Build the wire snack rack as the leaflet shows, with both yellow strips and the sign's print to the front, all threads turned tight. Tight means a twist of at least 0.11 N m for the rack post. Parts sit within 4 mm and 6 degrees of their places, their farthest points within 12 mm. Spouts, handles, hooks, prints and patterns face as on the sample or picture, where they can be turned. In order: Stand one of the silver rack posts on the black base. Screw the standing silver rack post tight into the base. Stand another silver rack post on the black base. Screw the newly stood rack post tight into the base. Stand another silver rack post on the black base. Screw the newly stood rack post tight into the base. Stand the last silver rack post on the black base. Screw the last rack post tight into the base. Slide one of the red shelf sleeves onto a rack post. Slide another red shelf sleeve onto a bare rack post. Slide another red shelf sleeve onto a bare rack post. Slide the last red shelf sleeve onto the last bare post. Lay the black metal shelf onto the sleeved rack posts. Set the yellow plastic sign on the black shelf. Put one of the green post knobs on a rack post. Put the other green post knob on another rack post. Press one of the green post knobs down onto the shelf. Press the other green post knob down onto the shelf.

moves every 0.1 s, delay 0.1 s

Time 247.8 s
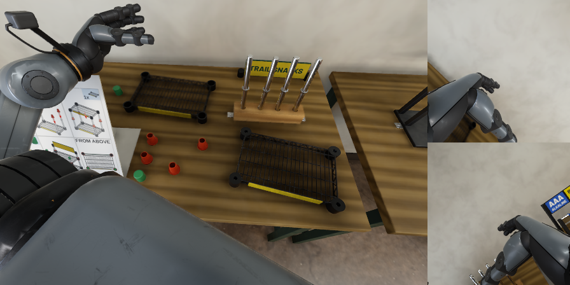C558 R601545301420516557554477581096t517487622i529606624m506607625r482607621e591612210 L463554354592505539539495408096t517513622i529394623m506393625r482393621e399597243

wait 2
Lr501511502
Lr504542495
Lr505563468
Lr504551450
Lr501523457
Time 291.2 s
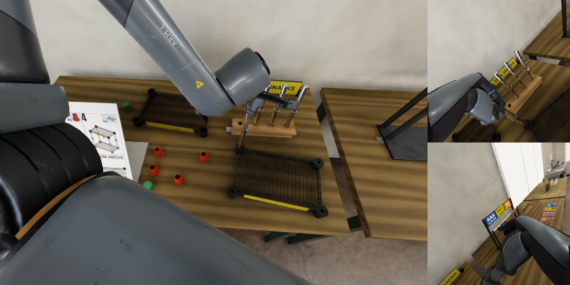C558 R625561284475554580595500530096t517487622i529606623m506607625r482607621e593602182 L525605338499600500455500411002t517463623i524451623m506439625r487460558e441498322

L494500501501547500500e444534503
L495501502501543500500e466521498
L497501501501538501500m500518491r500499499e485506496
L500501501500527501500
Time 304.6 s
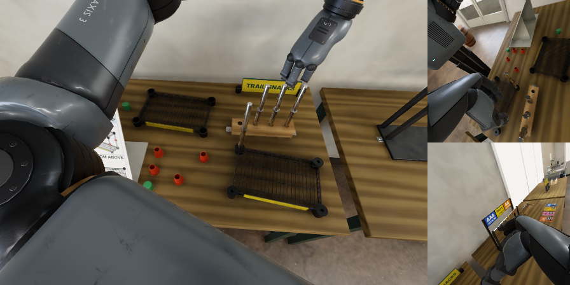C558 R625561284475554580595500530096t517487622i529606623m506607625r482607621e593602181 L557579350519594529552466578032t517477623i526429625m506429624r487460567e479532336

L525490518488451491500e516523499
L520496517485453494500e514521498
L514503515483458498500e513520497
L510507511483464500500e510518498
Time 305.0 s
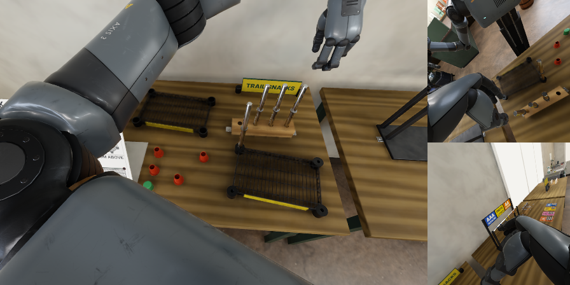C558 R625561284475554580595500530096t517487622i529606623m506607625r482607621e593602181 L567575356508597521485480597032t517477623i526429625m506429624r487460567e486541335

L506508508484472501500e507516498
L504507506488480501500e505513499
L502505503493488501500
L500502501497495501500
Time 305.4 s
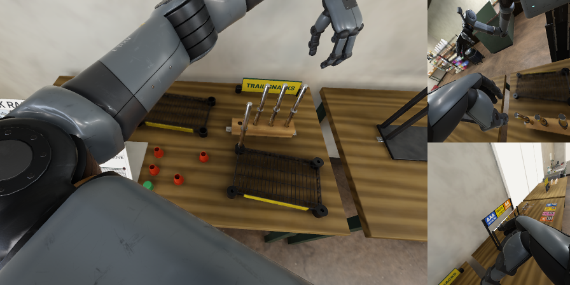C558 R625561284475554580595500530096t517487622i529606623m506607625r482607621e593602181 L570578359501600503451498587032t517477623i526429625m506429624r487460567e488546334

hold
hold
hold
L500511500
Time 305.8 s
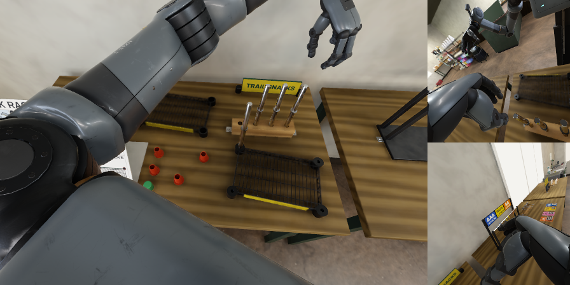C558 R625561284475554580595500530096t517487622i529606623m506607625r482607621e593602181 L570579359500600500447500585032t517477623i526429625m506429624r487460567e488546334

L500522501
L500524501
L500518500
L500511500
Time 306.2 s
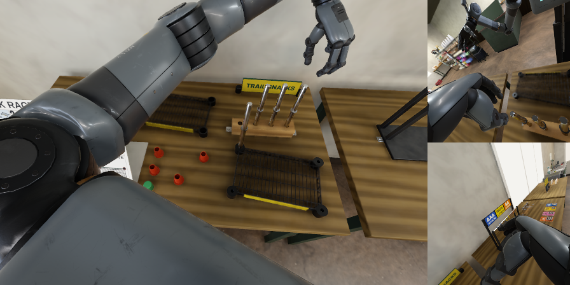C558 R625561284475554580595500530096t517487622i529606623m506607625r482607621e593602181 L570586359500600500447500585032t517477623i526429625m506429624r487460567e488550334

L500505500
hold
hold
hold
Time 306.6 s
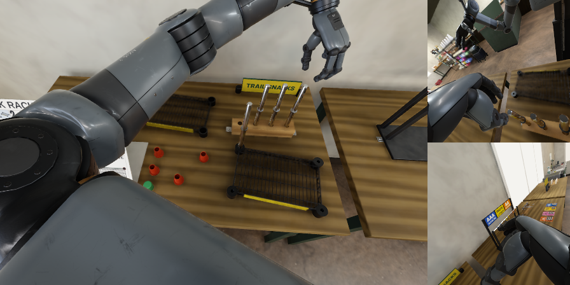C558 R625561284475554580595500530096t517487622i529606623m506607625r482607621e593602181 L570589359500600500447500585032t517477623i526429625m506429624r487460567e488552334

L499508500
L499517499
L500524499
L500527500
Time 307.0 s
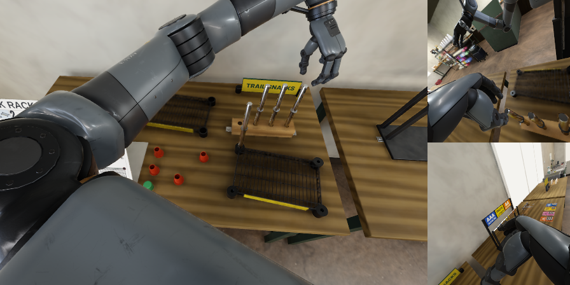C558 R625561284475554580595500530096t517487622i529606623m506607625r482607621e593602181 L570595359500600500447500585032t517477623i526429625m506429624r487460567e487555334

L500527500
L500525500
L499521500
L499515500
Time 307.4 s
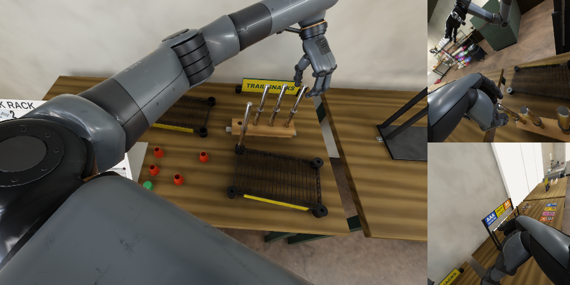C558 R625561284475554580595500530096t517487622i529606623m506607625r482607621e593602181 L570605359500600500447500585032t517477623i526429625m506429624r487460567e487559333

L500508500
hold
hold
Lt500498500i500503500m500503500
Lt500496500i500505500m500505500
